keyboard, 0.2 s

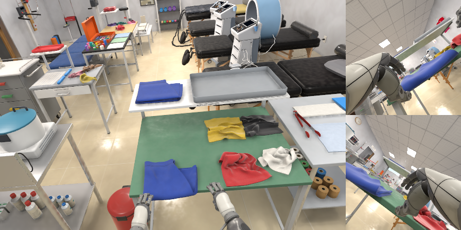R 96 970 676, -24 59 77, -17 -81 56, 61, tips 12 12 134, 25 90 136, 7 90 135, -11 90 132. L -215 993 656, 12 59 80, -9 81 -58, 62, tips 12 -12 134, 25 -90 135, 6 -90 135, -11 -91 131. Base. Camera 1028, -6 57 82, 99 10 0

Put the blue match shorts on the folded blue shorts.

R> a39 f15 s1 i7 q1 j2 x1 L> a7 f7 w5 i7 e2 l1 x1
